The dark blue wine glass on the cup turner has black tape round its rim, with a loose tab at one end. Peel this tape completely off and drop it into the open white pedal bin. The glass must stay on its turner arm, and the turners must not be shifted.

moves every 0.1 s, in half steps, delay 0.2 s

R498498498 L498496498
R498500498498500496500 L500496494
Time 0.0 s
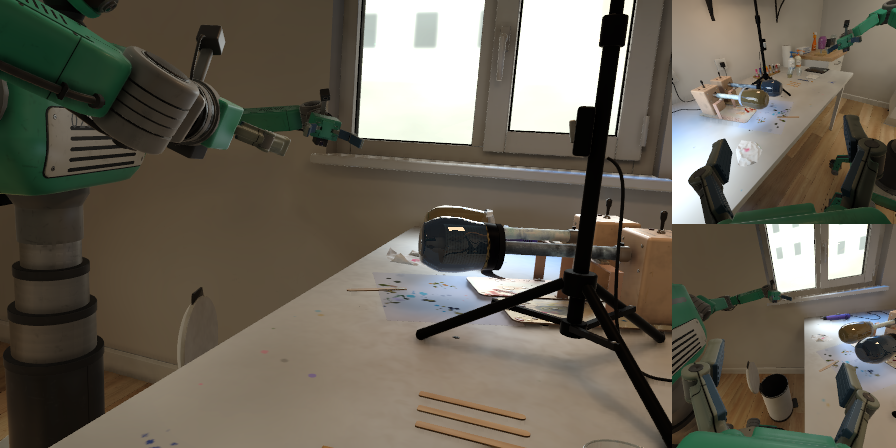C510 R466497433522508597590537477116e392462331 L498504581527523407406484469116e401498649

R500502500495498490500 L505498486500500498500
R504504500487496481500 L512498477502500496500
R508508503480494471500 L518498469502498496500
R512512505475492460500 L525498462502498494500
R514516507469490450500 L529498454503498492500
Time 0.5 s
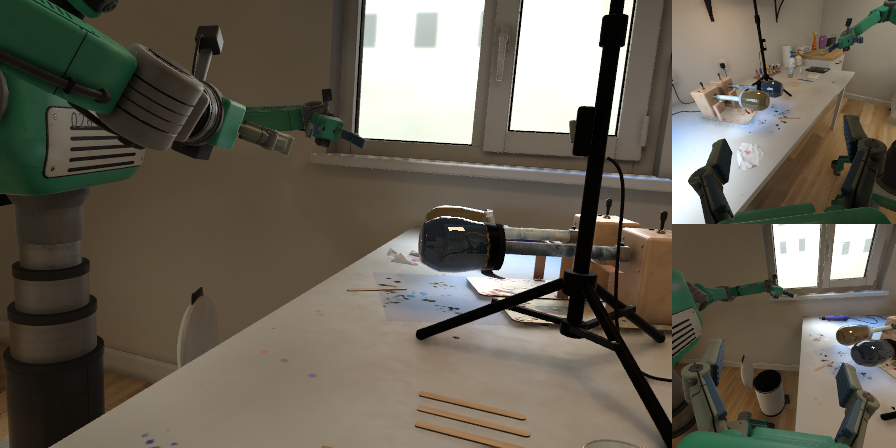C510 R467499434521514597595522476116e394460332 L501504577528524407406486468116e404495648

R517520509464488439500 L536500444503496492500
R521522509462484433500 L542500437503494490500
R521524511462482433500 L547500429501492490500
R523524514463482431497 L551500421501490488500
R523524516465482431500 L554500417501486488500
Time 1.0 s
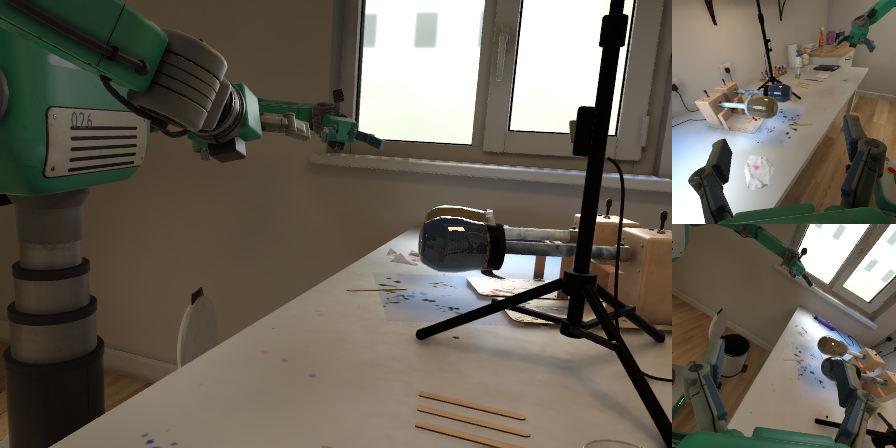C510 R473505437521532592593464491116e400456336 L512505562533523408407493465116e416485645

R525522516467480432500 L556498416499484488500
R525522518467480430500 L556498416497480490500
R527522520469482430496 L556498416497478492500
R526522524469482430500 L554500417499476492500
R528524524469482428500 L556500418498474494500
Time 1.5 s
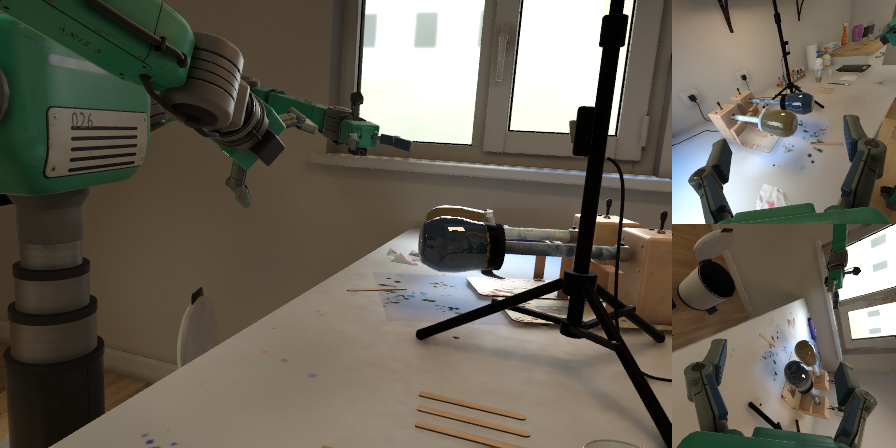C510 R480511442531544585551418524111e408456339 L527506540548519414412501452116e435478637

R530524526467484428500 L556500418498470496500
R530524526467488428500 L556500418498464500500
R532522528467492430500 L554502419500462504500e577530433
R534522528465494429497 L554504419501458510500
R536522531463498431497e565460573 L551502421503458514500
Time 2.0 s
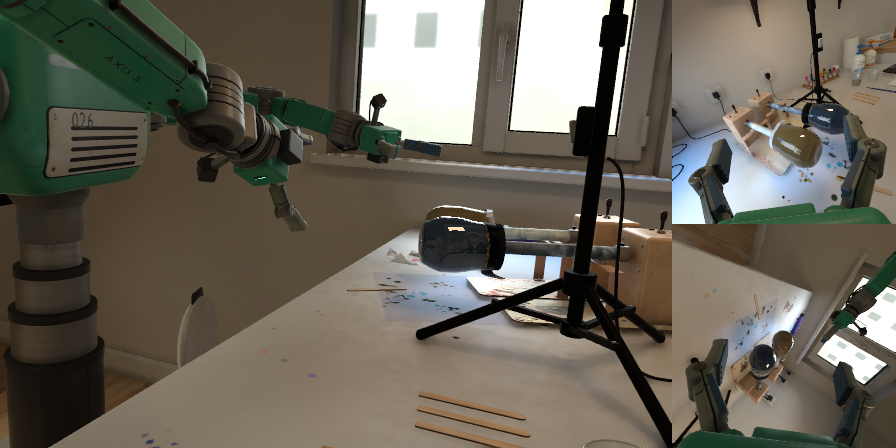C510 R489519449549543576488417554111e419458345 L543508519569518430429502430116e454486623

R538522531461504431500e576448597 L547504421505456520500
R540522533458508433500e580448622 L545508427508456527500
R540524531454514437500e581458642 L541512431510458533500
R542524529450520440500e577470658 L535510434512460537500e549456367
R542524529448526442500e573488669 L530510438513462543500e540462360
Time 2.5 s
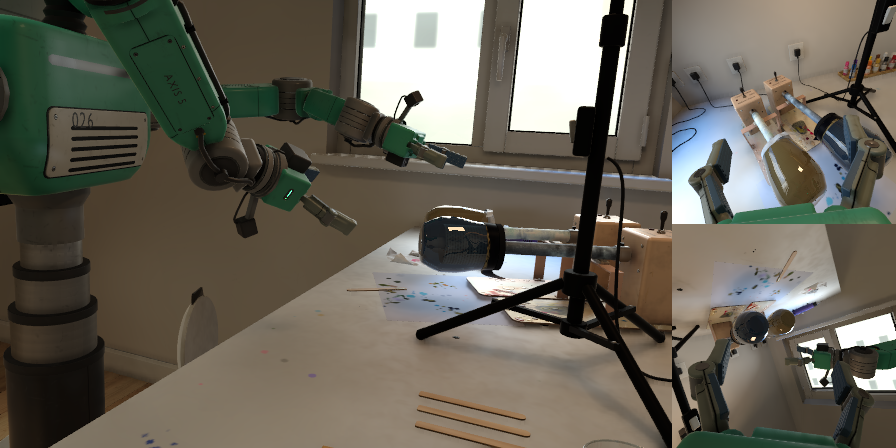C510 R500525458573531561451462578108e438446371 L556511499584538461460495409116e472478595

R542524529447532448500e560506675 L522512443513468545500
R542524529445538454500e548522676 L516508449513474545500
R538524527445540460500 L509508459511480541500
R536520525446540466500e524546642 L506504464510484537500
R531518522454538473500e524562592 L504506470508486533500
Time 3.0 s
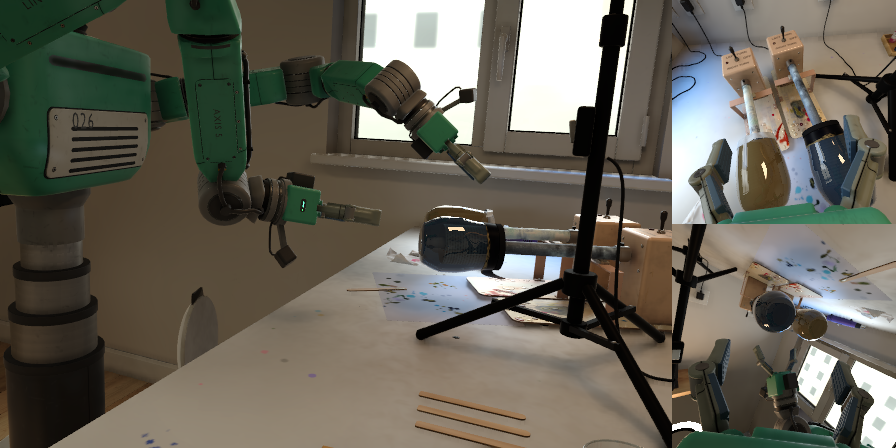C510 R511532466595514527471525592108e452448415 L562515485569571488487496401116e479471563

R523514518461534479497e525570544 L502504474506490526500
R516512507471528486500e521562517 L499502480505492520500
R510506505481518491500e513544511 L499500486503496514500
R506500502490510495500e508526507 L499498492501498508500
hold
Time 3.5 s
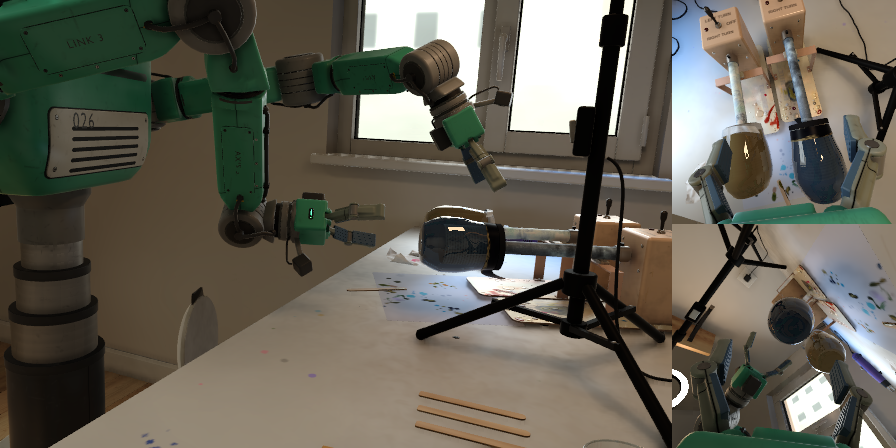C510 R517536470600501498501556583105e457462428 L563517479551586497496499400116e478473543

L496496500
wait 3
R498498500
hold
R496496500 L496496500
L494494500
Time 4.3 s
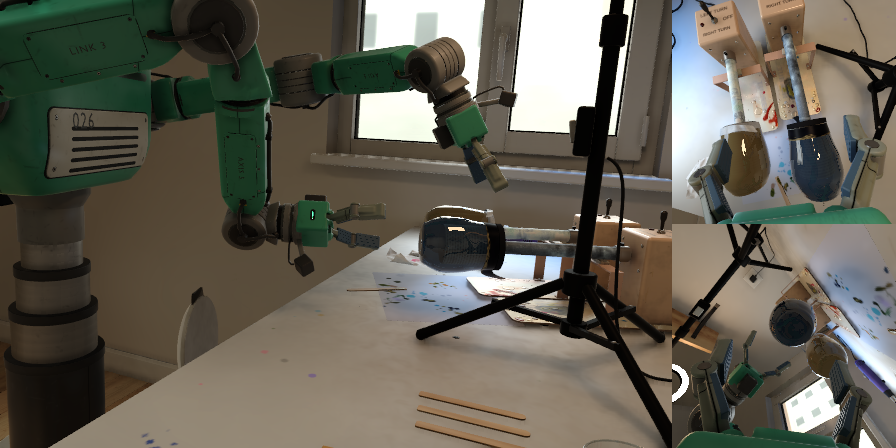C510 R518536471600500497503557582105e457463429 L563517478550587498496500400116e478473542

hold
hold
hold
R506500498
R516506499 L496496500
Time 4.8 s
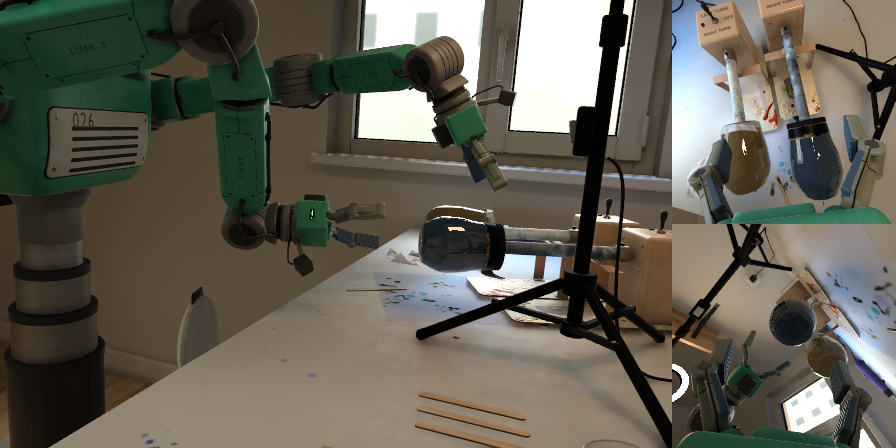C510 R518536471600500497503557582105e457463429 L563517478550587498496500400116e478473542

R530512500e511530485
R542514499e516542471
R558514496e514542477
R568512497e509534493
R572510499e506532500
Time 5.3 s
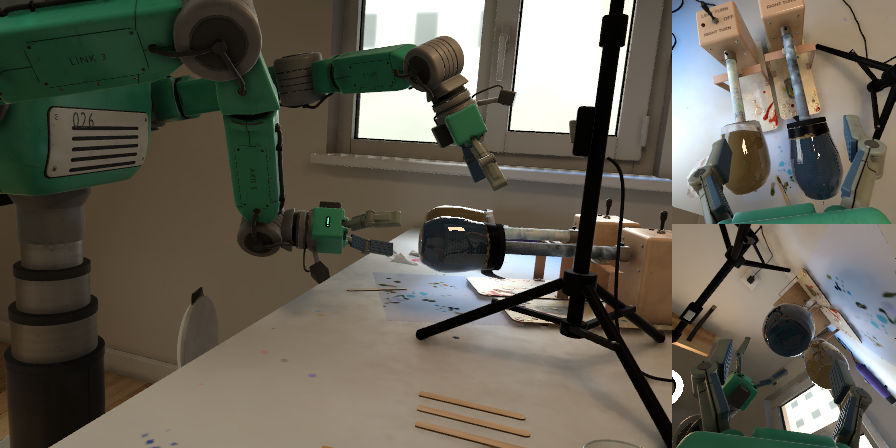C510 R527540470600500496503557582105e459470425 L563517478550587498496500400116e478473542

R570504501
R558500500
R546498499
R532498498
R520496499
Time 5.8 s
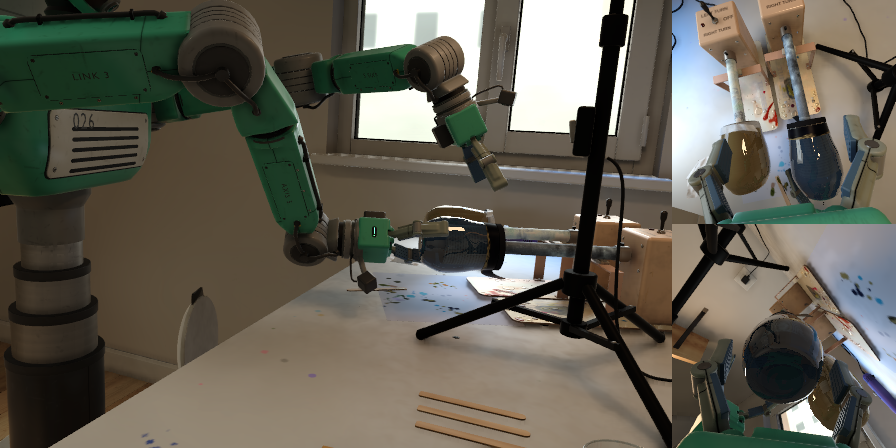C510 R545542470600500496503557582105e460476426 L563517478550587498496500400116e478473542

hold
R500496500
hold
R498496498500500500475
hold
hold
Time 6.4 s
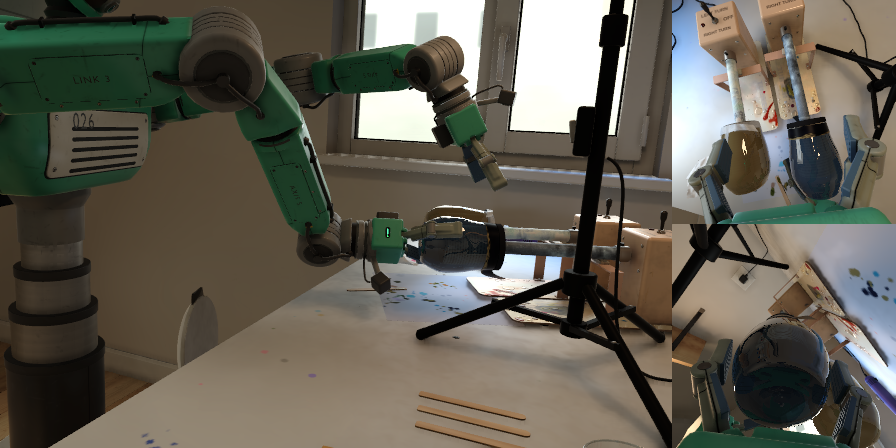C510 R548542470600500497503557582105e460477427 L563517478550587498496500400116e478473542

hold
R500500502
hold
hold
hold
R500498502536498498500 L498502504500500502486
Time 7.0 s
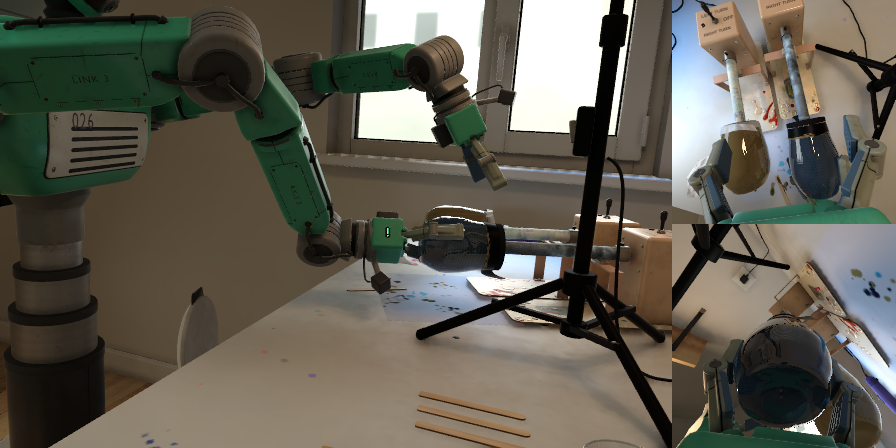C510 R548541470600500496503557582088e460477427 L563517478550587498496500400116e478473542

R500498502570498499500 L497506508498500502466
R500500500590500498490e510550445 L497508510496500502500
R500500502590500498500 L497510510494500502460
R500500500590500498500 L497512512492500503460
R500500502590500498500 L497516514492498503460
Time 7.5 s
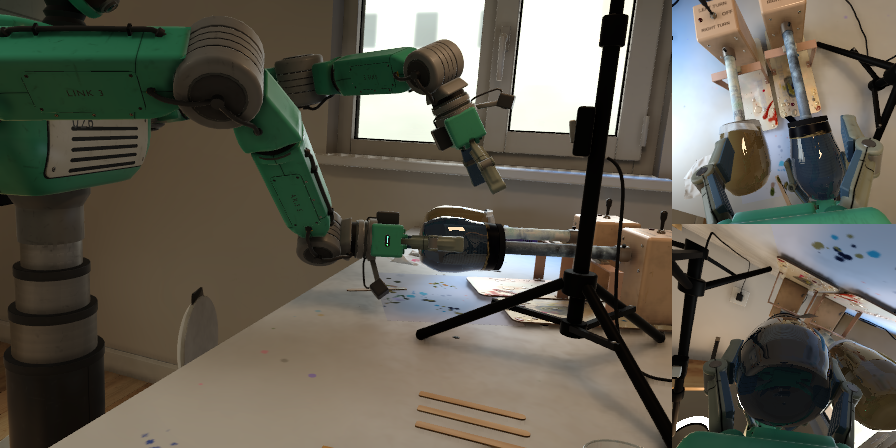C510 R548541470600500497503504600088e462484417 L563519480549587496496497400091e478474545

R500500502590498498500 L497514516492498503460
R500500502588498498500 L497510512494500502460
R500500502588498498500 L497506510496502502500
R500500502584498498500e494556472 L497506508496500502500
R500500502554498500500
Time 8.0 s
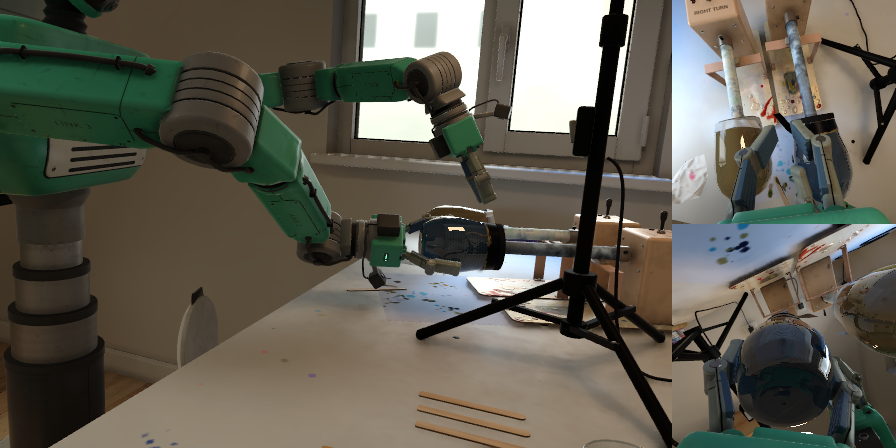C510 R548541470600500497502431572088e462496407 L563522483547588491497491400018e479476551

R500500502522498500500
hold
L498498502
hold
hold
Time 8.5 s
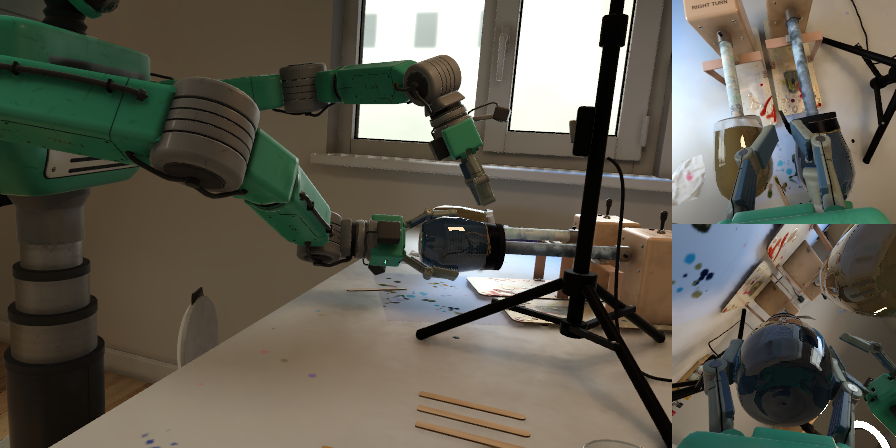C510 R547541470600500497502416554088e461500405 L562523483546588490497490401018e480476552

L500498502
L500500502
hold
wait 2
L502504502
L504512502
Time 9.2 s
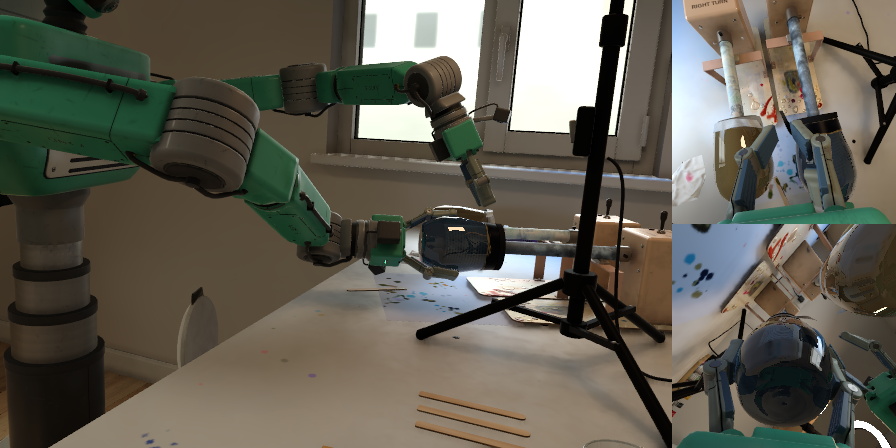C510 R548541470600500497502416554088e461500405 L563524484546588490497490401018e480477552

L510524501
L514532501
L512536503
L510534505
L508530505
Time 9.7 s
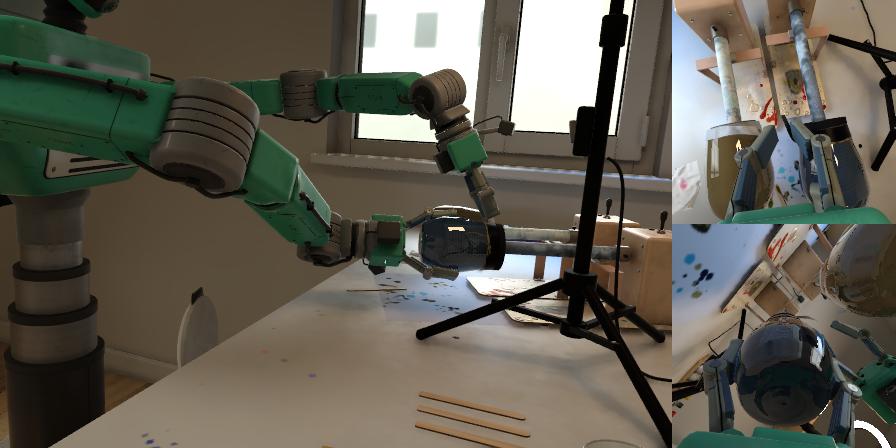C510 R548541470600500497502416554088e461500405 L566531484546588490497490401018e480481550

L506526504
L502520504
L500512504
L498504502
hold
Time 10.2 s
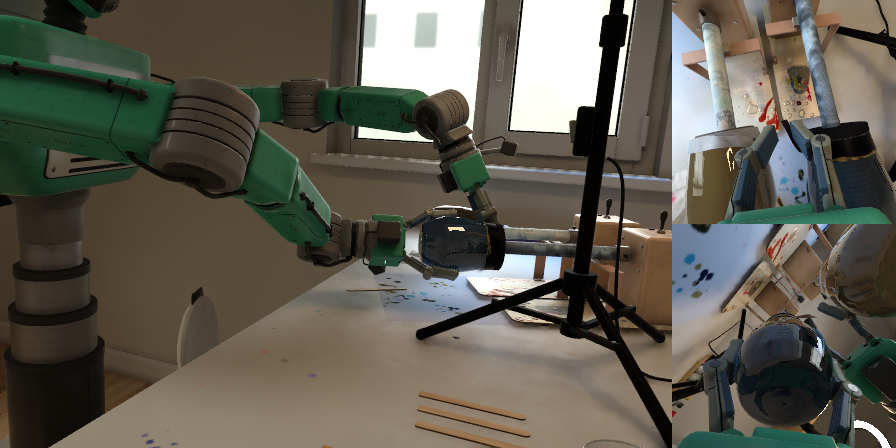C510 R548541470600500497502416554088e461500405 L567537485546588490497490401018e480485549

hold
L498498502500500500481
hold
hold
L498498500
hold
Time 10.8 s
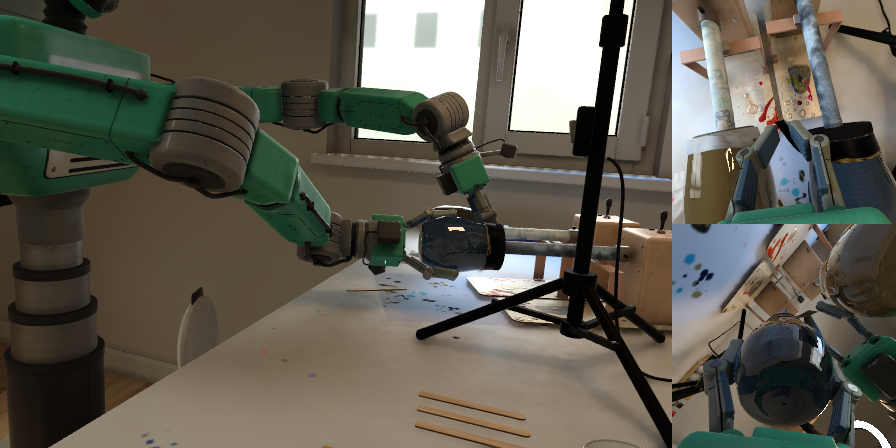C510 R548541470600500497502416554088e461500405 L567538485546588490497490401002e480485549

hold
hold
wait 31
R500500502544500499500 L494480504
R500500502588500498500 L490464505
R500500502608500497500 L486454501
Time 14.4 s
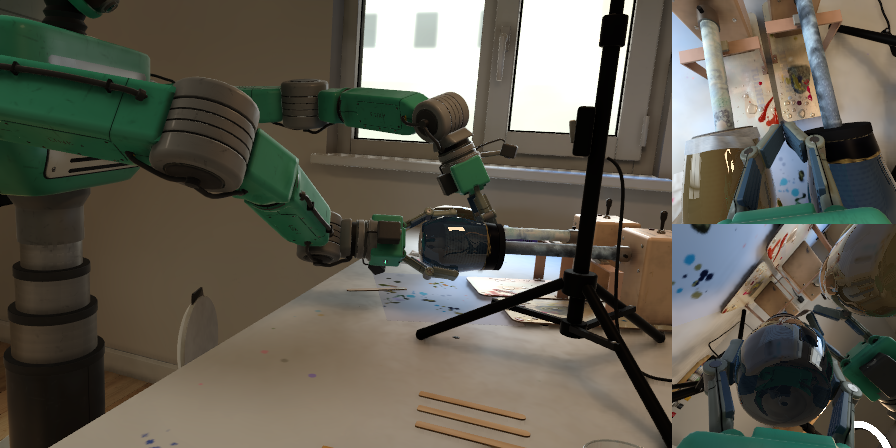C510 R548541470600500497502415552088e461502404 L567538485546588490497490401002e480484549

R500500502606500497500e483570485 L484456495
R500500500606500497500 L485456489498500498500
R500500500608500497500 L487458487
R500500500608500497500 L487460487498500498500
R500500500608500497500 L487460485
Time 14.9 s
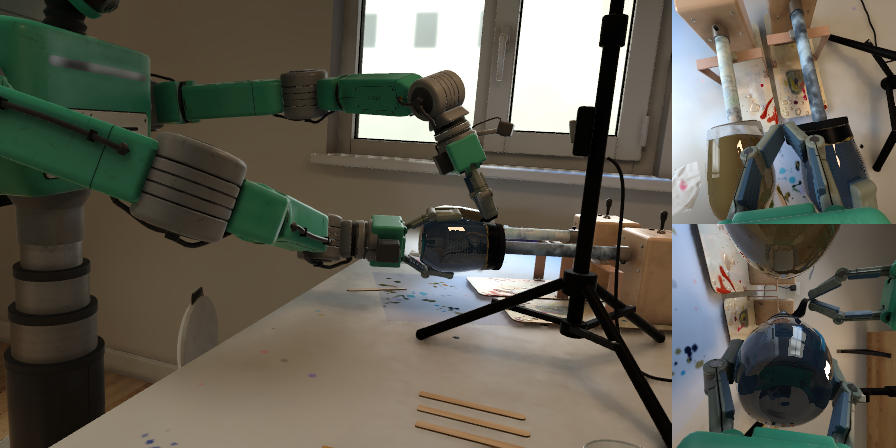C510 R548541470600499497498409459088e456519399 L564527484547587489497489401002e480478551

R500500500606500499500e474562504 L485462485498500498500
R500500498606498499500 L485464483498500498500
R500500498608498497500 L487464485498500496500
R500500498608498497500 L489464491496500496500
R500500498608498497500e469556516 L490462501496500496500
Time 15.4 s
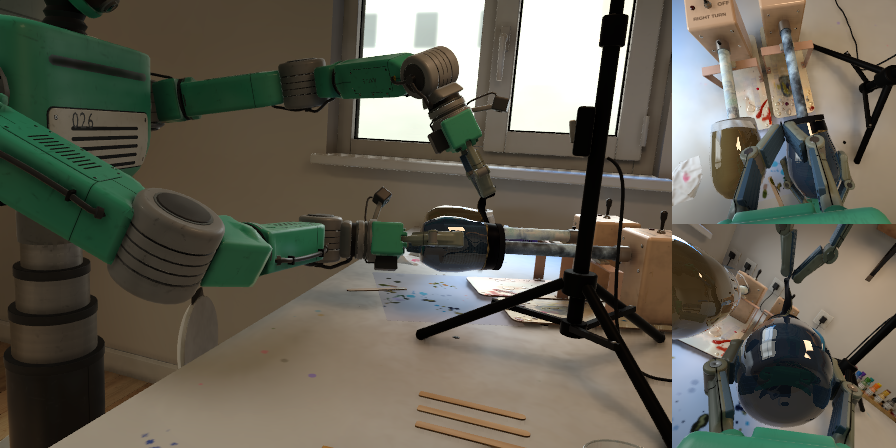C510 R548541470600499496496483402088e450534400 L561517480549586488497488401002e479473551

R500500498600498499512 L491462509498500496500
R500500498564498498500 L493476508
R500500498526498500500
hold
hold
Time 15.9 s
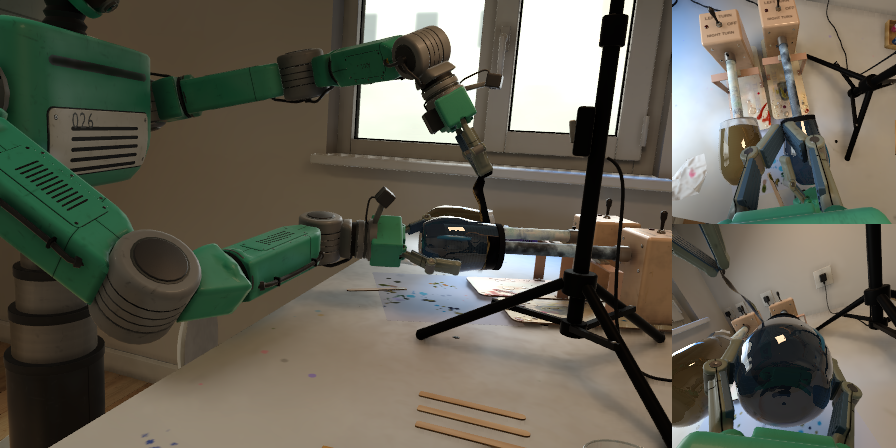C510 R548541470600500496497556417088e444544403 L560510480552584486497486401002e478470554

hold
R496496500492500499500
R496496500454500501500
R498496500412500502500
R498494498390500502500e529448484
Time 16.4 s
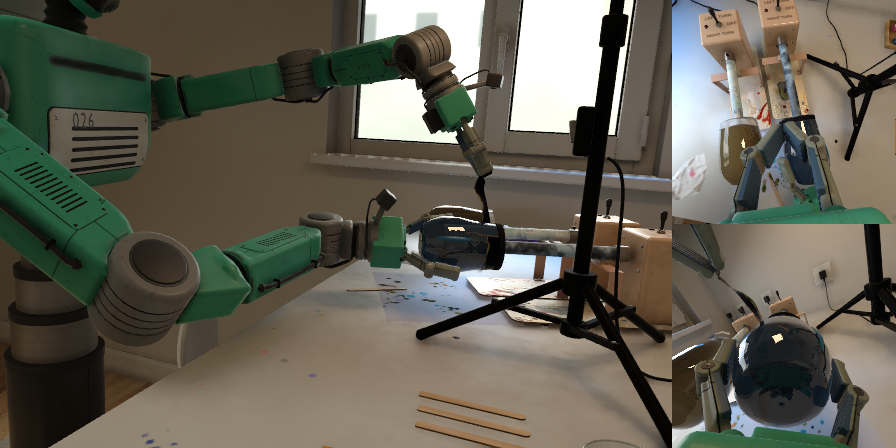C510 R548542470600500497497553415100e445542402 L560510480552584486497486401002e478470554

R498496500385500504500
R498496500387500504500
R500496498387500504500
R498496498387500504500
R498496500385500504500e524440506
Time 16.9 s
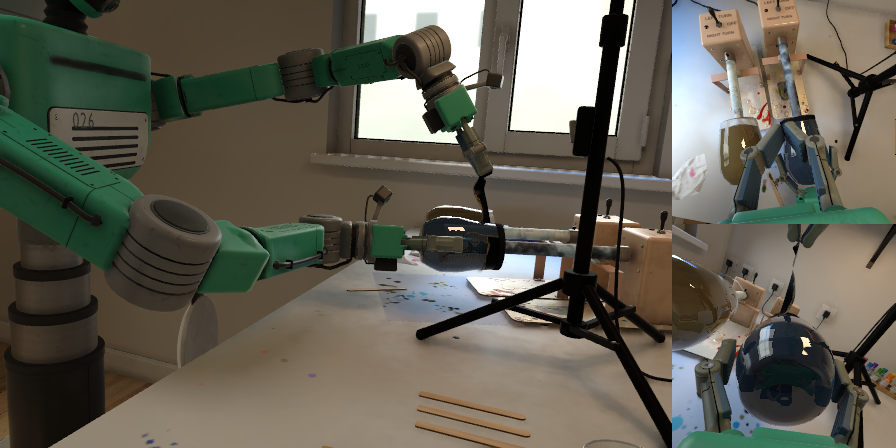C510 R548542470600499497497457410100e453527399 L560510480552584486497486401002e478469554

R498496502385500504500
R498496500387500504500
R498496500387500504500
R498496502387500504500e516440523
R498496500385500504500
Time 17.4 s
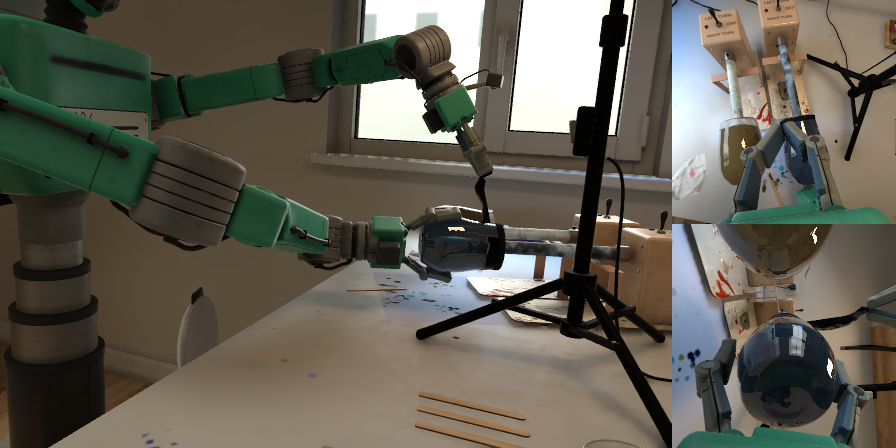C510 R548542470600500497499400492100e459509401 L560510480552584486497486401002e478469554

R498496500387502504500
R498494500387502504500
R498496502387500504500e507444543 Le501504492
R498496500385500504500
R496498500387500504500
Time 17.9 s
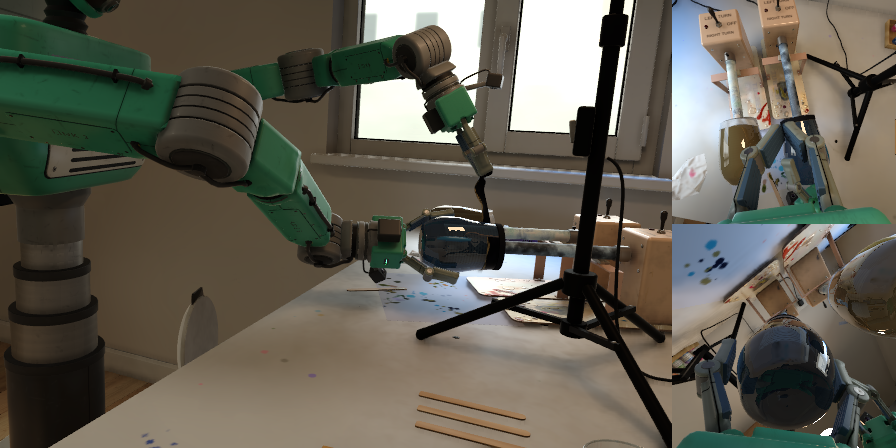C510 R548542470600500497502443582100e462492410 L560510480552585486497486401002e478469554

R498496500387502504500
R498496500394502503500e494460556
R498494500434502501500
R496496498476500502500
hold
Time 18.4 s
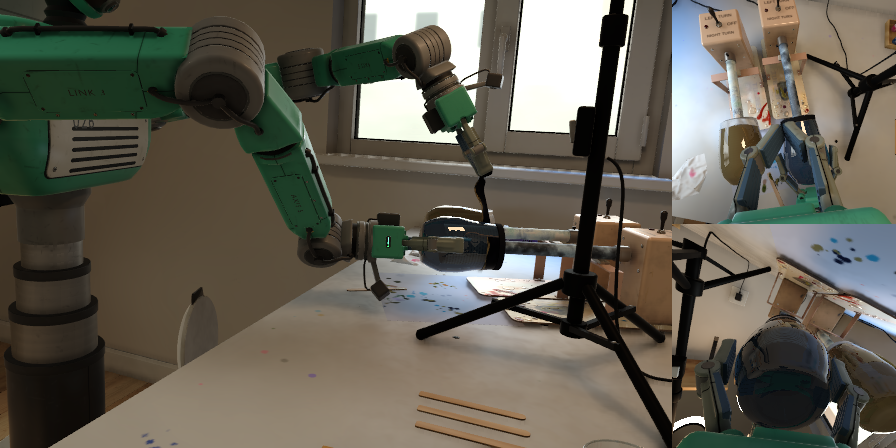C510 R548542470600500497503537593100e461480423 L560510480552584486497486401002e478469554

R498498498500500500480
hold
hold
hold
L496496500
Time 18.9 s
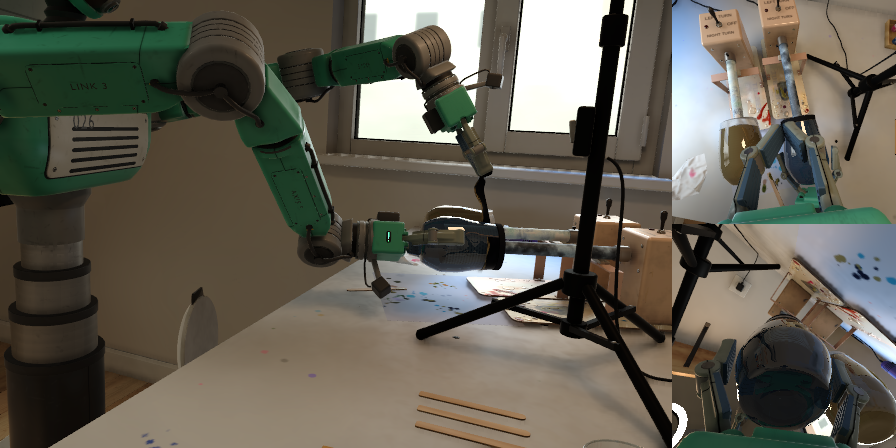C510 R548542470600500497503541591096e461480423 L560510480552584486497486401002e478469554

hold
R496496500508500501500 L496494500
R496496500548500499500 L494480506498500498500
R496498500590500498500 L489466511498498496500
R496496500612500498500 L487458515498498496500
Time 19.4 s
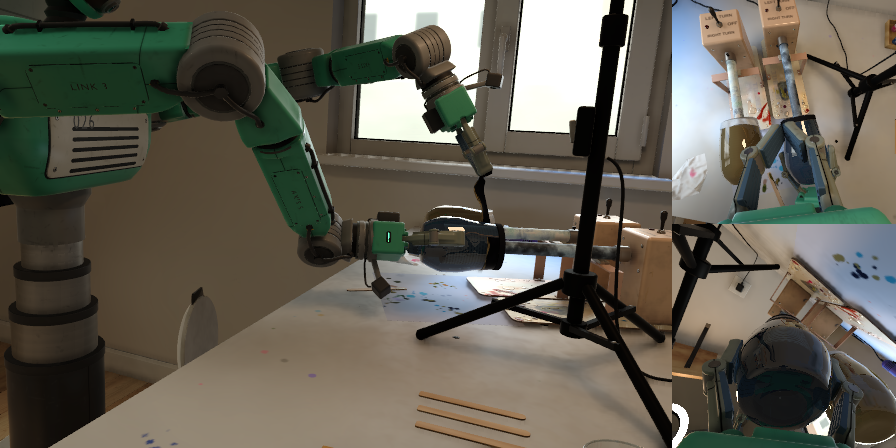C510 R548542470600500497503529596090e461481421 L560509481552584486497486401002e478469555

R496496498614500498500 L487460513498500498500
R496496498614500498500e498566446 L487460513498500498500
R496496498614500498500 L487460515498500496500
R496498498614500498500 L487458515
R496498496614500498500 L487460515498500498500
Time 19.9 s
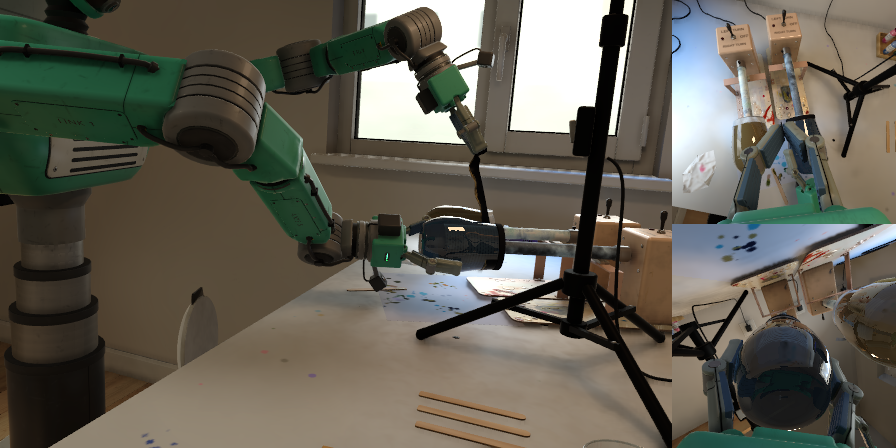C510 R548542471600500497502433574090e462496408 L557500485555582485497484401002e477463561

R496498496614500498500e486572469 L487460513498498498500e497496512
R496498496614500498500 L487460513498498496500
R496500496614500498500 L487460513
R496500494612500498500 L487460515498500496500
R496500494612500498500e477570490 L486462527
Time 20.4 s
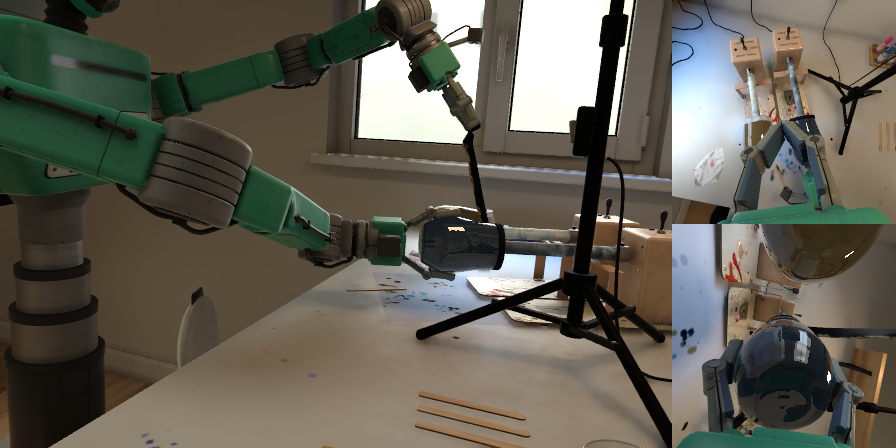C510 R548541471600499497499402479090e458513400 L554490489558580484497482402002e475460566

R496502496614500498500 L487464541498500496500
R496502496614498498500 L487466549
R498504496614498498500 L486468551498498498500
R498504496612498500500e469564510 L486470551498498498500
R498504498612498500500 L486472551498500496500
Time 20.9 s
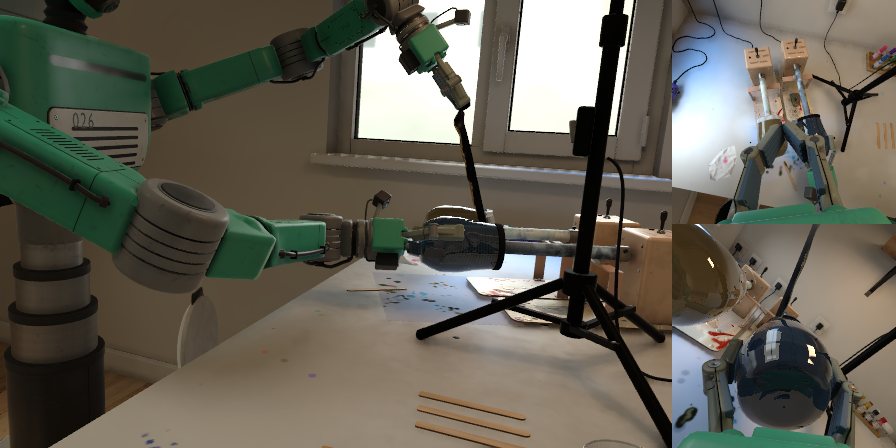C510 R548541471600499497496469405090e452530399 L551481500560578483497481402002e472456578

R498504498612498498500 L486476551
R498504498606498497500 L487478549498500498500
R498504500566498499500 L489482539
R498504500526498500500 L492488528500498498500
hold
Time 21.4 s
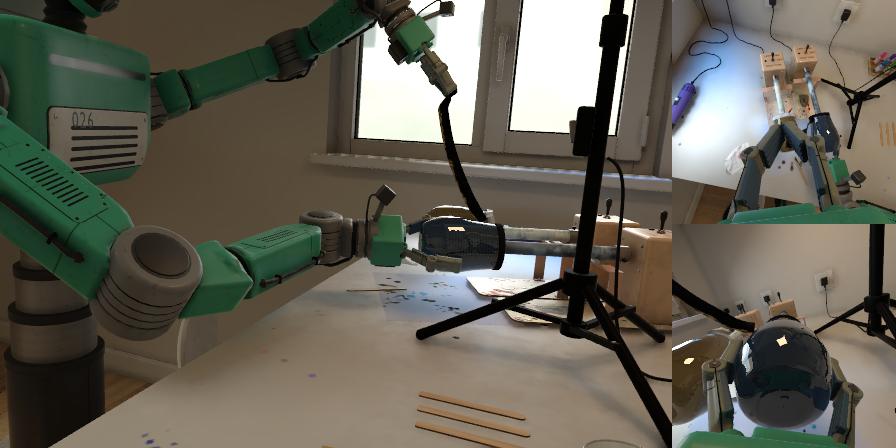C510 R548541470600500496497555417090e444543403 L548476513562576481497479402002e468455590

hold
L498498498
hold
hold
hold
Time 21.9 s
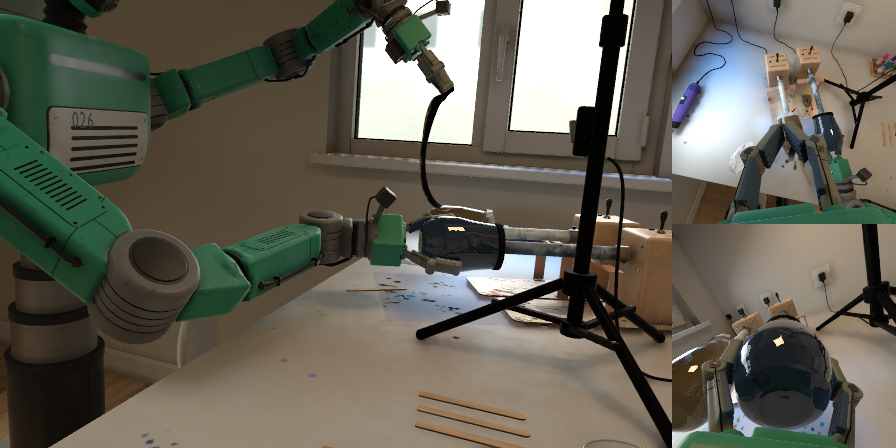C510 R548541470600500496497557418090e444543403 L548475515563576482497479402002e467455592

L498496496
hold
L498496496
hold
hold
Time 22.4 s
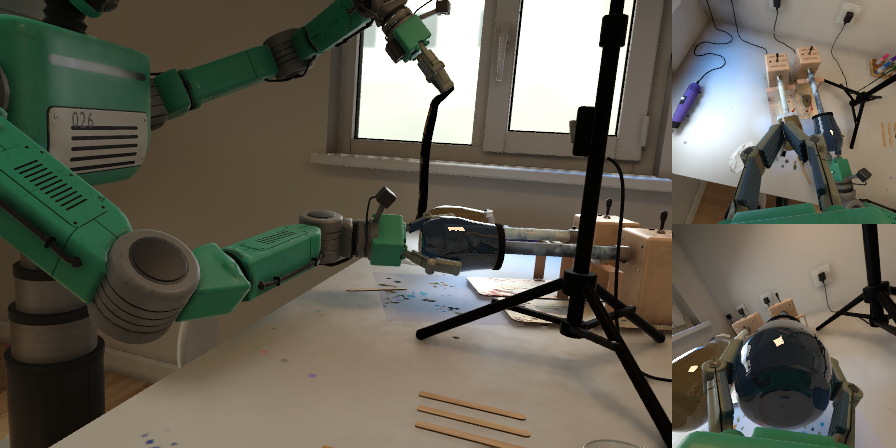C510 R548541470600500496497557418090e444543403 L548475514563576482497479402002e467455591

hold
hold
hold
R498504500502498500518 L490496505
R496504500 L477496516502500502500
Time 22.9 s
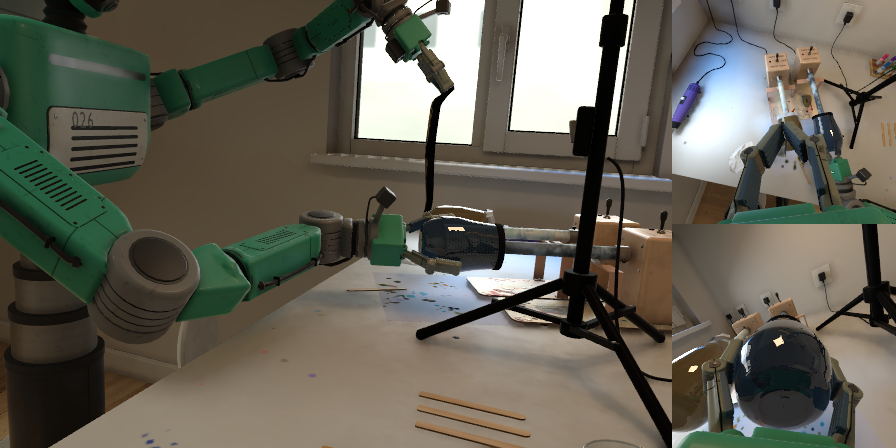C510 R548541470600500496497557418090e444543403 L548475514563576482497479402002e467455591

L460496533504498502500
L445496546504496504500
L430498561506494504500
R498496500 L419500573506494506500
L412502578508494507500e457512569
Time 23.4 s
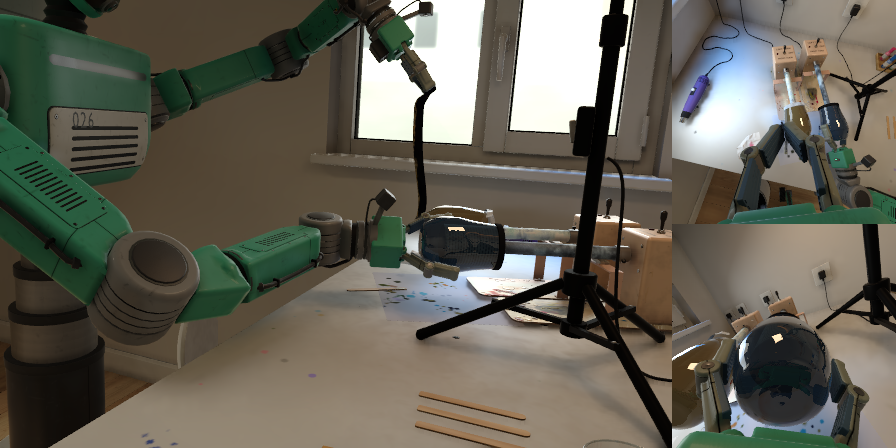C510 R548542470600500497497557418108e444544403 L537475524562577486500482402002e461454602

R496496500 L412506578508494507500
R488496497 L416516578507494509500
R478496497 L419524577507492509500
R464496498 L423536575507492509500
R450494499498500500500 L429550573507494509500
